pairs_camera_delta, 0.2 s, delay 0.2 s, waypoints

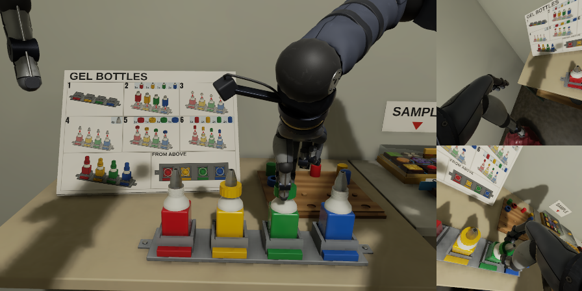R 109 65 552, -2 95 31, 22 -30 93, 29, tips 16 25 124, 24 68 125, 7 69 125, -10 43 56, -22 42 51. L -180 -64 278, -2 95 31, 75 22 -62, 96, tips 15 12 123, 21 -106 124, 4 -106 125, -13 -107 122, -28 -104 102. Base. Camera 351, 2 -95 -31

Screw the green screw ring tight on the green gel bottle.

R: position x=+2 y=+0 z=+0 rotation rx=-0.2 ry=-9.2 rz=-2.9 grip=+10 thumb thumb_x=+0 thumb_y=-6 thumb_z=+0 index index_x=+0 index_y=+6 index_z=+0 middle middle_x=+0 middle_y=+6 middle_z=+0 ring ring_x=+0 ring_y=+0 ring_z=+1 little little_x=+0 little_y=+0 little_z=+0 | L: position x=+1 y=+0 z=-1 | base forward=+0 left=+0 turn_left=+0.0
